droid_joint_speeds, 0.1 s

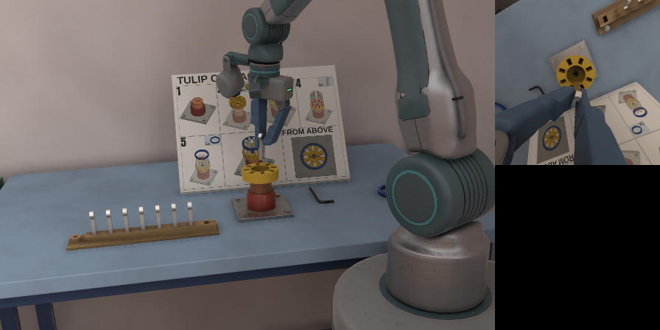R joints -24 10 113 1 53 67, 453 196 149, 6 5 -100, 68 73 8, 7. Torso joints 69. Camera -712 408 491, 94 -14 -32, -16 -99 -4

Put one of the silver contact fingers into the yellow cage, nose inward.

[0.00, 0.08, -0.03, -0.06, 0.04, 0.12, 1.00, 0.000]
